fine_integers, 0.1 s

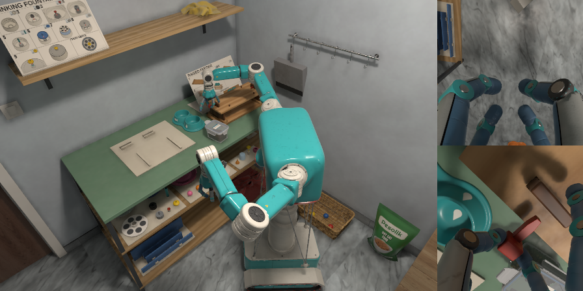R 416 -571 143, 3 -2 -100, -64 77 -4, 17, tips 0 -15 123, 75 0 122, 0 15 123, -75 0 122. L 368 273 239, 0 -1 -100, -100 -8 0, 29, tips 0 21 123, 21 0 123, 0 -21 123, -21 0 123. Base. Camera 261 1081 1167, 6 -77 -64, -100 -1 -7
41640,-57094,14350,-10650,29273,-444,1670,0,-1474,12329,7540,0,12211,0,1536,12255,-7518,0,12221,36756,27305,23890,23100,-21270,116,2861,0,2101,12297,2119,0,12300,0,-2101,12337,-2134,0,12324,0,0,0

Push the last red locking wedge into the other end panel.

41604,-57162,14272,-10643,29262,-350,216,0,-327,11775,7601,0,12165,0,-159,11345,-7565,0,12170,36745,27311,23888,23100,-21268,115,2870,0,2057,12301,2158,0,12277,0,-2091,12341,-2219,0,12295,-10,0,1
